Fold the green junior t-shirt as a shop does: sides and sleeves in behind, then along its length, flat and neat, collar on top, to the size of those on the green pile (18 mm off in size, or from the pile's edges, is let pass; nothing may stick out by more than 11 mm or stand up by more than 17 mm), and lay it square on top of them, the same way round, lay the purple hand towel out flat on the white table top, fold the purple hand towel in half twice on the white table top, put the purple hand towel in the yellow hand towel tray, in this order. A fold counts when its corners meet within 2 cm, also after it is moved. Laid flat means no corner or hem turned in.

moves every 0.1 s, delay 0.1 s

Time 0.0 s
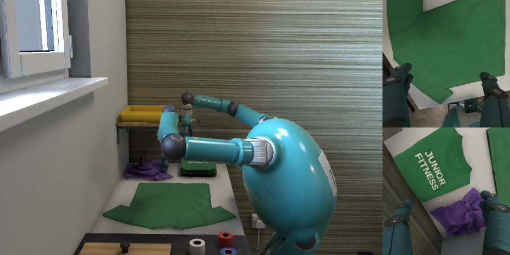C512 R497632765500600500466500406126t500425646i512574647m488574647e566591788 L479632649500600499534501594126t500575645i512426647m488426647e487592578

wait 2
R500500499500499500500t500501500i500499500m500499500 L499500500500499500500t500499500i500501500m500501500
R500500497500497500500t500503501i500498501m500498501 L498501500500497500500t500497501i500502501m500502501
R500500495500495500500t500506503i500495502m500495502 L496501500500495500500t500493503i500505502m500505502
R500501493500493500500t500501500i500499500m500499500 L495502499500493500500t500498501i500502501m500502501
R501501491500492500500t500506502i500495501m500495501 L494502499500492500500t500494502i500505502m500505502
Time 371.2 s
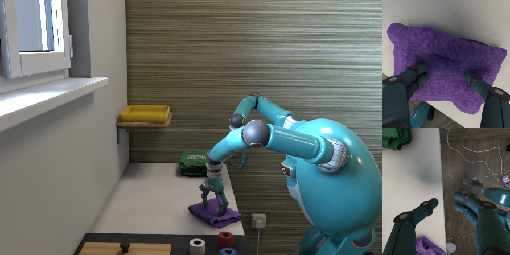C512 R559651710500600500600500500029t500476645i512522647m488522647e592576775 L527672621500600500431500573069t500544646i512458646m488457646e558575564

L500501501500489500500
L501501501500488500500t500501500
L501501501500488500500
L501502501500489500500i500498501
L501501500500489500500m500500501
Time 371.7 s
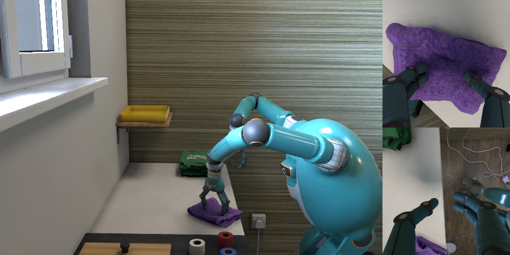C512 R559651709500600500600500500029t500476645i512522647m488522647e592576775 L527672621499600500417500556070t500544646i512457646m488457646e558574565

L501501500501489500500
L501502501501489500500
L501502501500489500500i500499500
L502501501500489500500
L502501501500489500500
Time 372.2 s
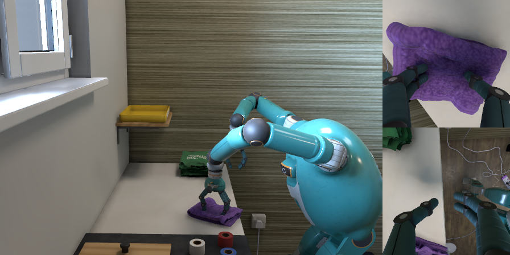C512 R559651709500600500600500500029t500476645i512522647m488522647e592576775 L528672621499600500408500538070t500544646i512457647m488457647e558573566

L501501501500489500500m500501500
L501501501500489500500
L501501500500489500500
L502502500500490500500
L502502500501491500500
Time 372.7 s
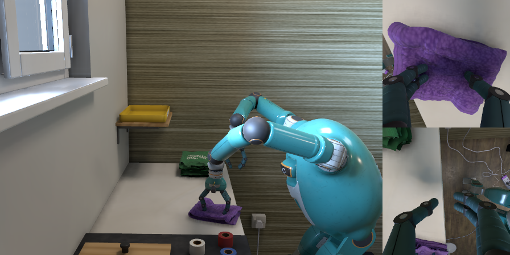C512 R559651710500600500600500500029t500476645i512522647m488522647e592576775 L528672622500600500402500521070t500544646i512457647m488457647e558573566

L501501501501492500500
L501501501500493500500
L501501501500494500500m500501499
L501502500500494500500
L501502500500495500500
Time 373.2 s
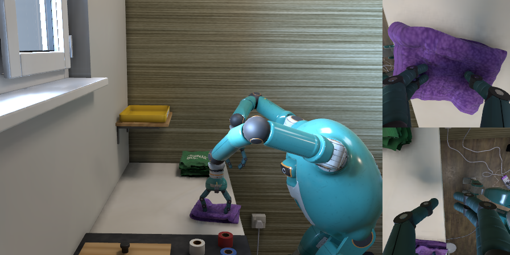C512 R559651710500600500600500500029t500476645i512522647m488522647e592576775 L529672622500600500400500508070t500544646i512457647m488457647e558572567

L501501500500496500500
L500501500500497500500
L500501500500498500500m500500501
hold
L500501501500499500500
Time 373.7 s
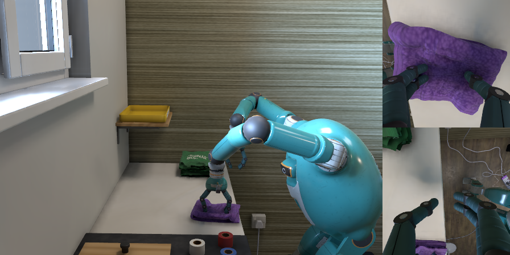C512 R559651710500600500600500500029t500476645i512522647m488522647e592576775 L529672622500600500400500501070t500544646i512457647m488457646e558572567

hold
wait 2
L501501500
L502501500
L503501500501499500500
L504501500
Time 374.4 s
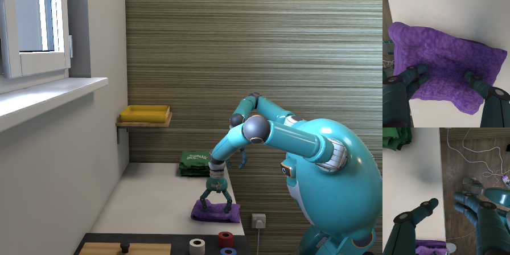C512 R559651710500600500600500500029t500476645i512522647m488522647e592576775 L530672622500600500400500501070t500544646i512457647m488457647e559572567

L505501500500499500500
L506501500500498500500
L507501500
L507501500500499500500m500499500
L507501500500498500500
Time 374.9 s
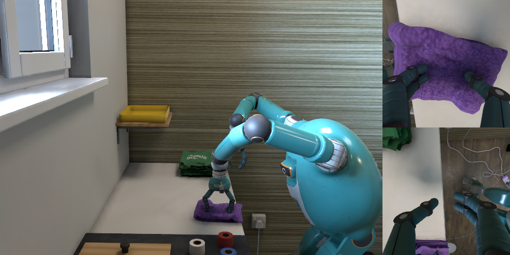C512 R559651710500600500600500500029t500476645i512522647m488522647e592576775 L533672622500600500400500498070t500545646i512457647m488458647e559571566

L507501500t500499500
L507501500500499500500
L507501500500498500500
L507502499
L507502499500499500500
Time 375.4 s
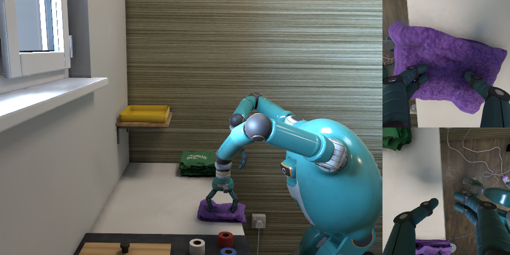C512 R559651710500600500600500500029t500476645i512522647m488522647e592576775 L536672622500600500400500495070t500544646i512457647m488457647e560570566

L506501500500499500500
L505501500
L504501500500499500500m500499499
hold
hold
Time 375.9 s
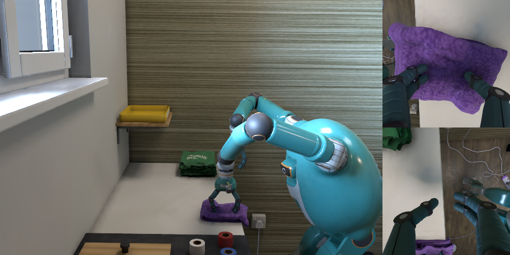C512 R559651710500600500600500500029t500476645i512522647m488522647e592576775 L539672622499600500400499494070t500544645i512457647m488457646e560569565

Lm500499500
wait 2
L500500500i500498500m500499501
L500499500
L501498500
L501495500
L500492500
L500490500i500499500m500501500
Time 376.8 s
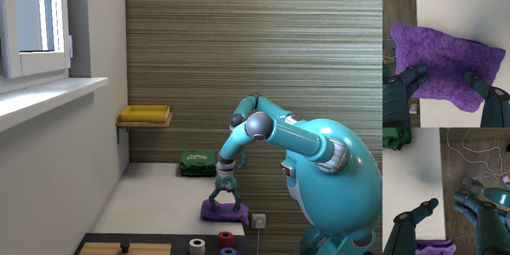C512 R559651710500600500600500500029t500476645i512522647m488522647e592576775 L539670622500600500400500494071t500544646i512456647m488456647e561568565

L500488500i500501500
L500487500
L501488500500500501500i500501500
L502488500500501502500t500496500i500503500m500503500
L503489499500502504500t500499500i500502500m500502500
